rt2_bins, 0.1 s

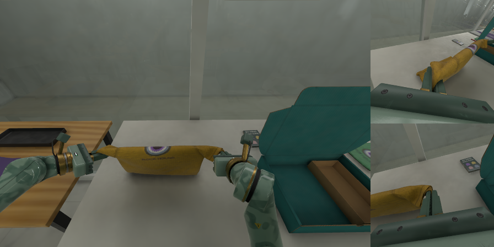R 468 -139 190, 83 1 -56, 1 -100 0, 2. L 501 283 168, 64 -67 -38, -73 -68 -1, 4. Base. Head 0 39. Camera 150 0 591, 78 0 -63, 0 -100 0

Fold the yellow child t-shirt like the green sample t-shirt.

0 118 128 120 128 136 128 253 118 128 120 130 130 124 252 128 128 128 128 128
